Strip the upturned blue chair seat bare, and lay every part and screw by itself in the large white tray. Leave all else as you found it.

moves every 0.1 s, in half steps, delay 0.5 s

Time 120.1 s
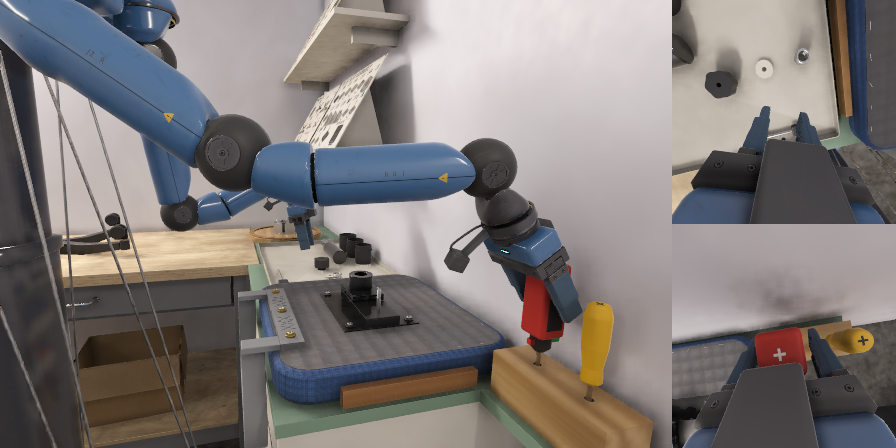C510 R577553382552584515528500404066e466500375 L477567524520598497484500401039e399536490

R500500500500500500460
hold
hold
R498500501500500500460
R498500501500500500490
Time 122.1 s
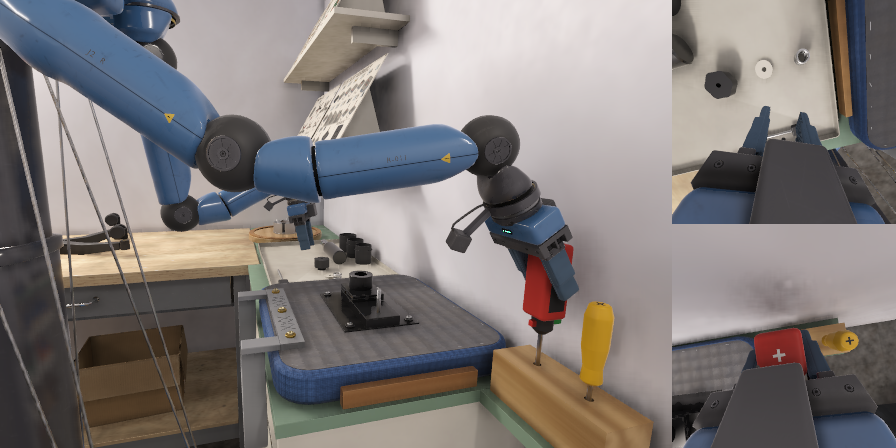C510 R577544382552584515528500404046e466500375 L478567524520598497484500401039e399536490

R430502582500492500500
R427504581500490500500
R427506581500490500500
R429506580500490500500
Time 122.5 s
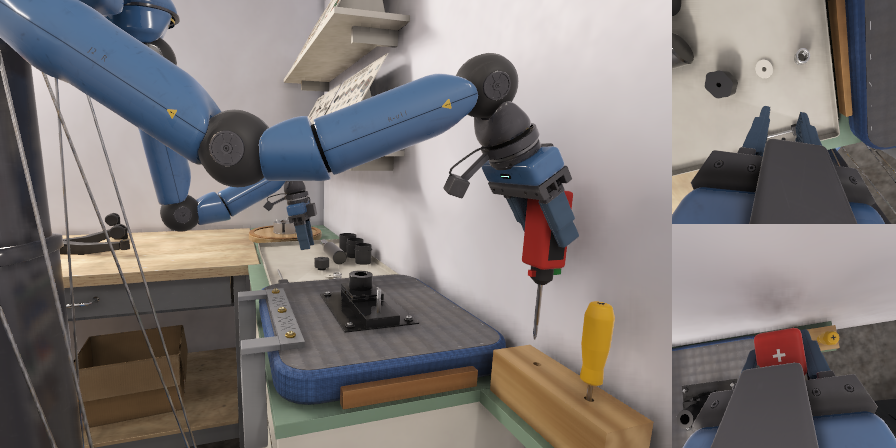C510 R576528384553584515528500404046e466500376 L477567524520598497484500401039e399536490

R429508580500490500500
R432510576503490501500
R439514568501492502500
R457524547500496500500
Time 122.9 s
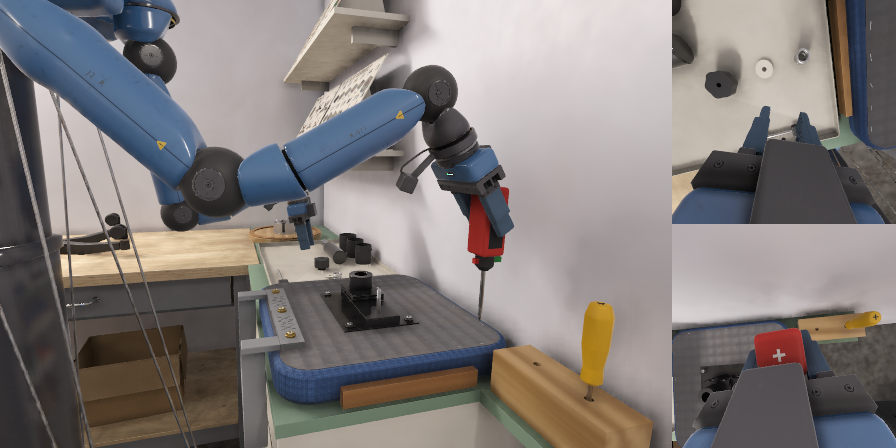C510 R559528402551584519535499406046e456511384 L477567524520598497484500401039e399536490

R475532526
R489522510
hold
hold
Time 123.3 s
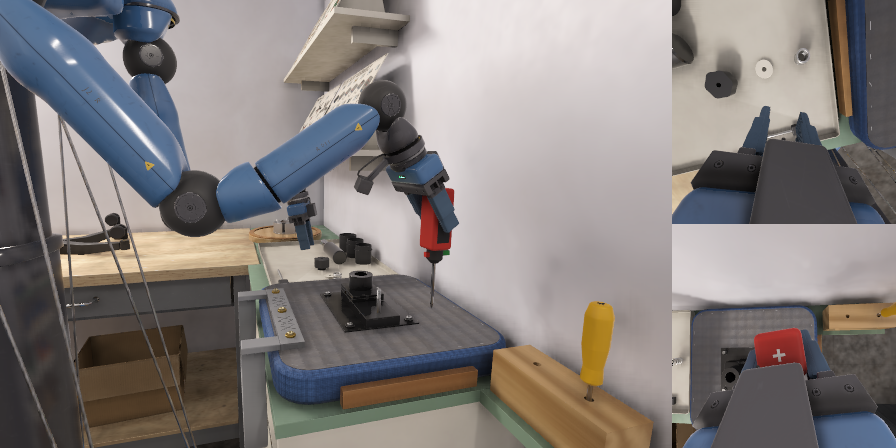C510 R544531420550584523542500409046e446519390 L478567524520598497484500401039e399536490

R500496500
hold
hold
hold
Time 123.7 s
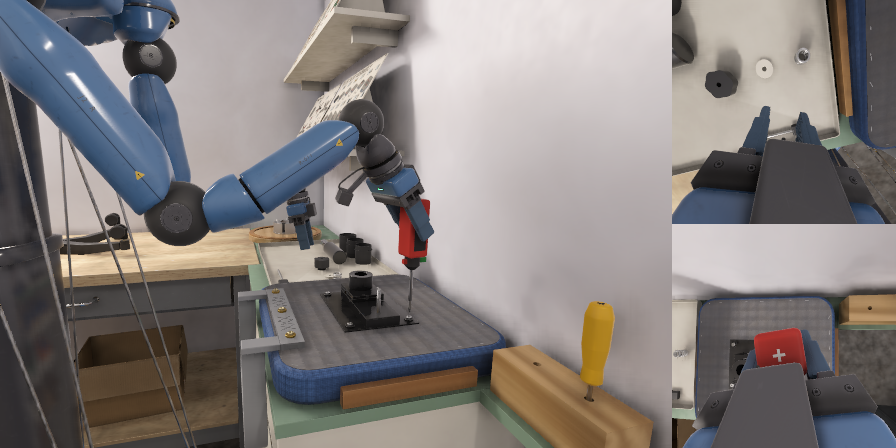C510 R538536427549584523543500410046e440522392 L477567524520598497484500401039e399536490

R498496501
hold
hold
hold
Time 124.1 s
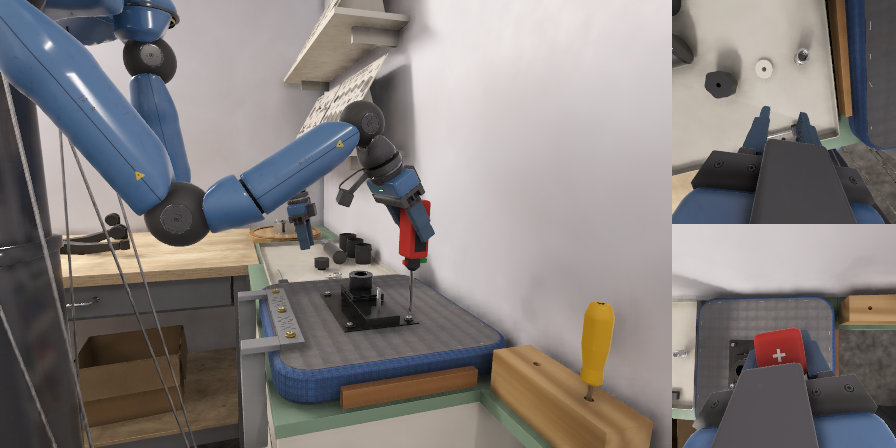C510 R538536427549584524543500410046e440522392 L478567524520598497484500401039e399536490

R496506497
R496514497
R498520496
R499520498
R497516499
hold
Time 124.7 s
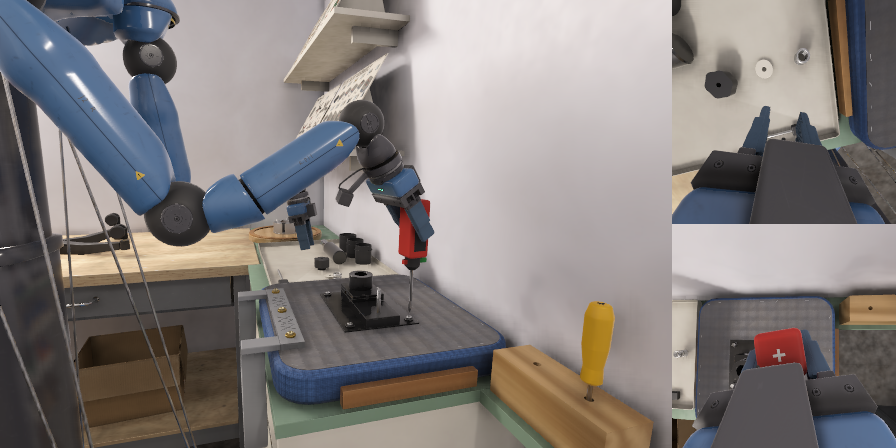C510 R538536427549584524543500410046e440522392 L477567524520598497484500401039e399536490

hold
L504502500500500500500
hold
hold
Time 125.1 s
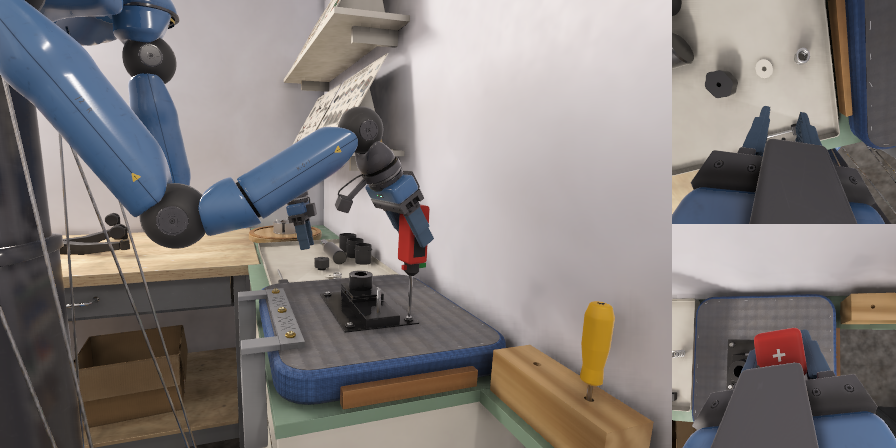C510 R537539427549584524543500410046e439523391 L477566524520598497484500401039e399536490

hold
hold
hold
hold
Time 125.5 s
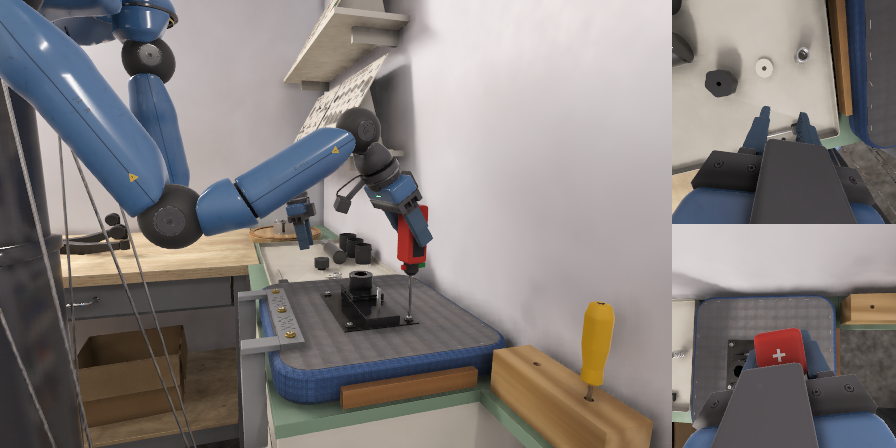C510 R537539427550583524543500410046e439523391 L477567524521598497484500401039e399536490

hold
hold
hold
hold
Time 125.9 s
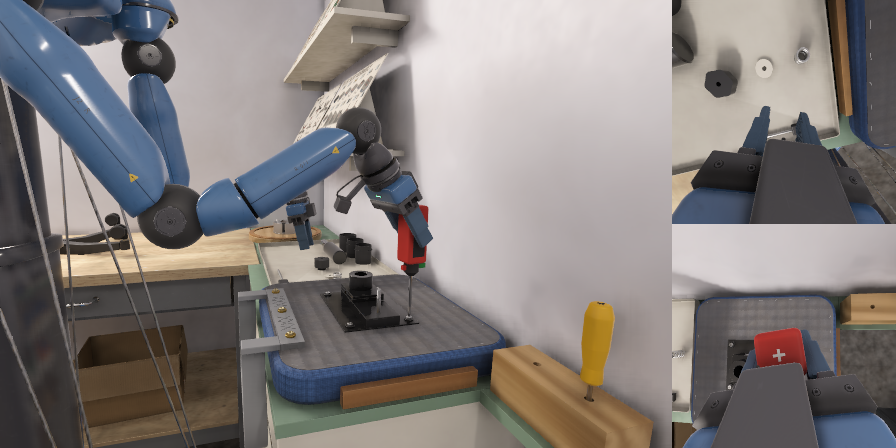C510 R537539427550583524543500410046e439523391 L477567524521598497484500401039e399536490

R502518499
hold
hold
hold
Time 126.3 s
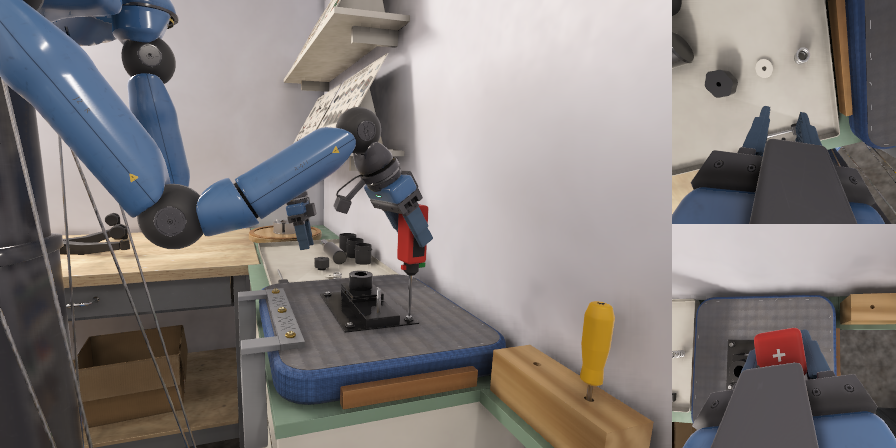C510 R537539427550583524543500410046e439523391 L477567524521598497484500401039e399536490

hold
hold
hold
hold
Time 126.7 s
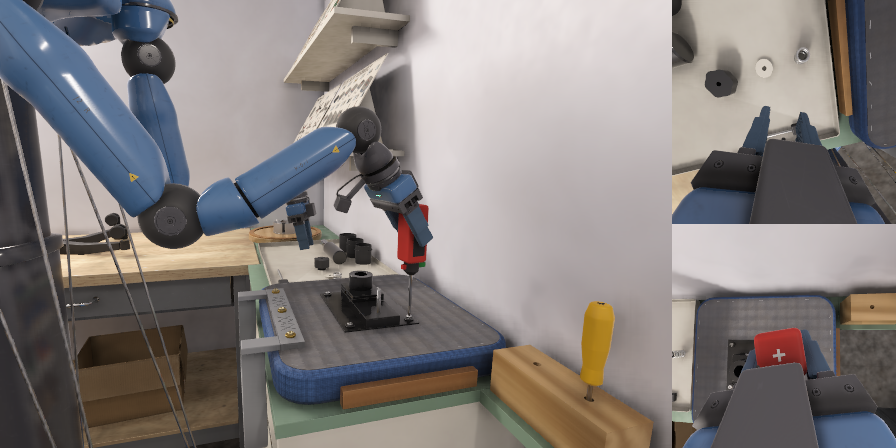C510 R537538427550583524543500410046e439523391 L477566524521598497484500401039e399536490

hold
hold
hold
hold
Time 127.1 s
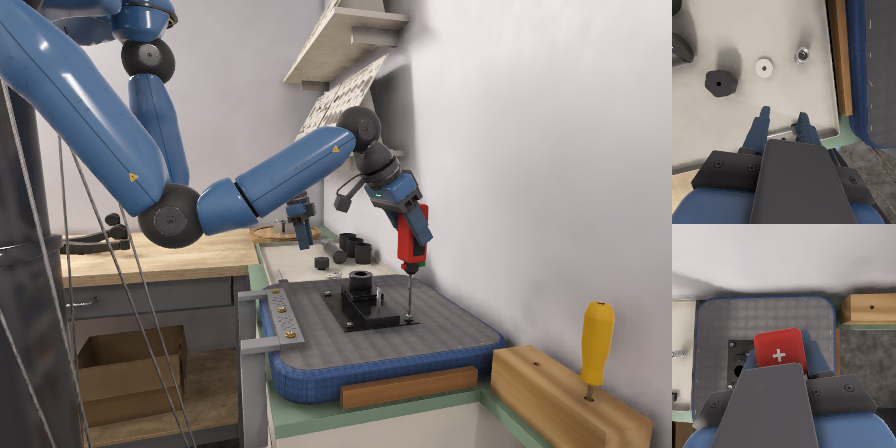C510 R537538427550583524543500410046e439523391 L477566524521598497484500401039e399536490

hold
hold
hold
hold
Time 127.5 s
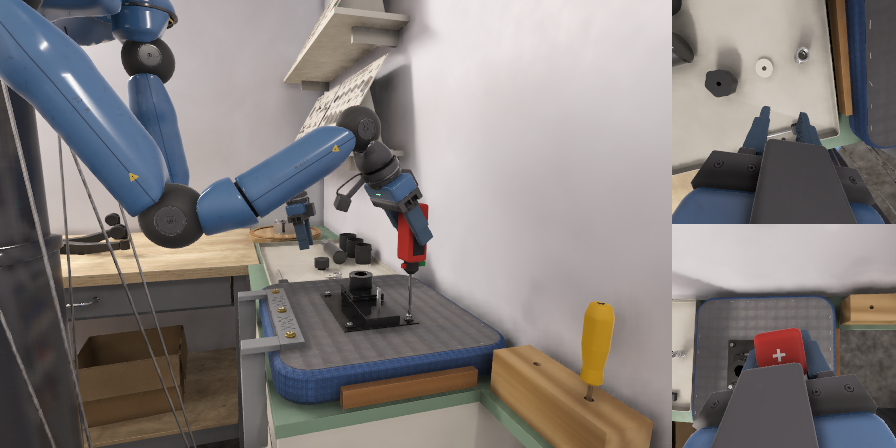C510 R537538427550583524543500410046e439523391 L477566524521598497484500401039e399536490

hold
hold
hold
R502522499
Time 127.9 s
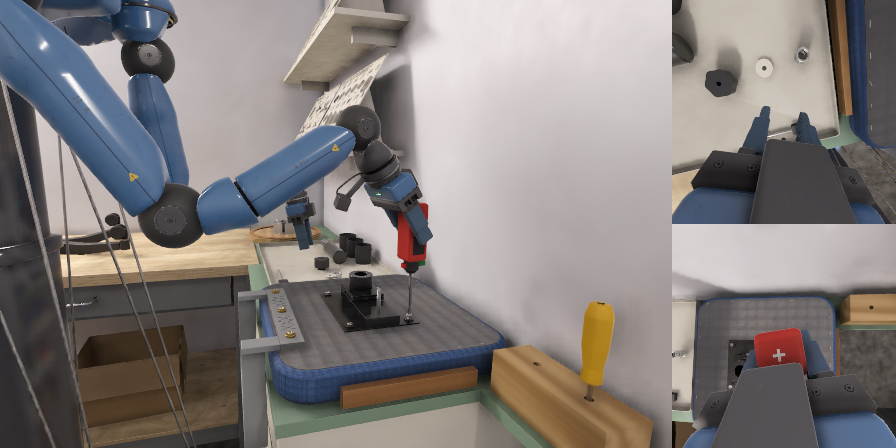C510 R537538427550583524543500410046e439523391 L477566524521598497484500401039e399536490

R502504499
R500484500
R496460497
R486446491
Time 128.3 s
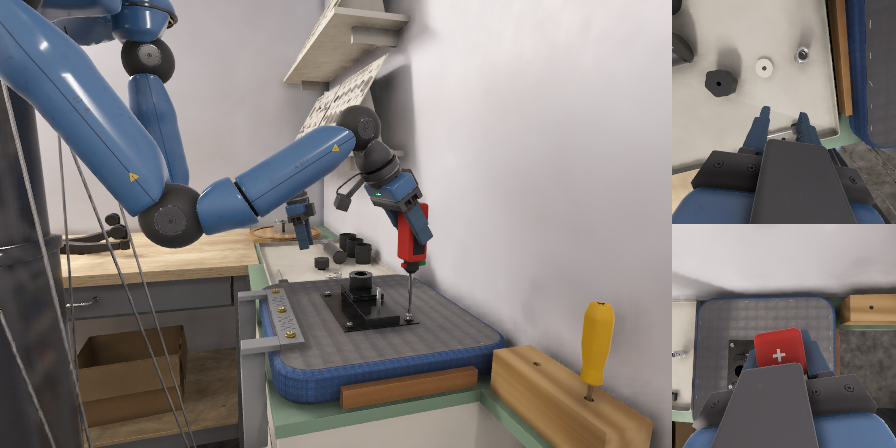C510 R537538427550583524543500410046e439523391 L477566524521598497484500401039e399536490

R460462476
R436480464
R419494466
R412504474
